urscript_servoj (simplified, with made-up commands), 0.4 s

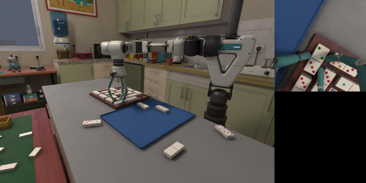R joints 75 86 -71 97 -92 89 -65, 451 -488 30, 0 0 -100, -24 -97 0, 34, tips 0 -32 199, 16 11 198, -16 11 198. Torso joints 277. Base. Camera 1035 11 330, -80 -52 -30, -55 84 2
servoj([1.3078, 1.4998, -1.2334, 1.7017, -1.6088, 1.5515, -1.1337])
rq_move(206)
set_thumb([0.000, -0.032, 0.199])
set_index([0.016, 0.011, 0.198])
set_middle([-0.016, 0.011, 0.198])
set_torso([0.277])
set_base([0.000, 0.000, 0.0000])

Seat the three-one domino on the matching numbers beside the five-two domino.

servoj([1.3717, 1.4019, -1.1776, 1.6073, -1.6248, 1.6733, -1.0512])
rq_move(184)
set_index([0.025, 0.015, 0.199])
set_middle([-0.026, 0.015, 0.199])
